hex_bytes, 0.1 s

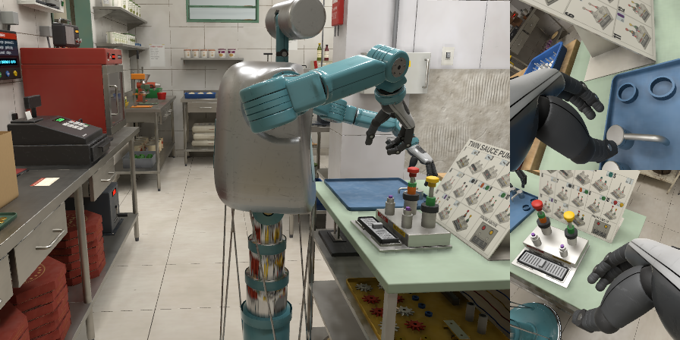R 302 194 1094, -35 83 43, 93 33 14, 40, tips 15 19 125, 21 74 125, 4 74 125. L 641 451 1726, 0 100 0, -67 0 74, 42, tips 15 -19 125, 24 -75 126, 7 -75 125. Base. Camera 529, 0 23 97, 100 0 0

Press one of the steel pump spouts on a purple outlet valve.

80080080080080080094E8008008008008008008008008007FD80483580080080090C800800800800800800800800800800800800
